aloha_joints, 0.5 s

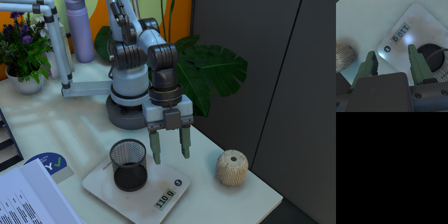R joints -19 -24 115 -4 69 10, 288 86 882, 35 5 -93, 17 -99 1, 54. Camera 734 31 1414, -74 8 -67, 10 100 1
[-0.335, -0.416, 2.011, -0.069, 1.213, 0.179, 0.57]

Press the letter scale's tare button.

[-0.412, -0.012, 2.574, -0.094, 1.187, 0.248, 0.00]
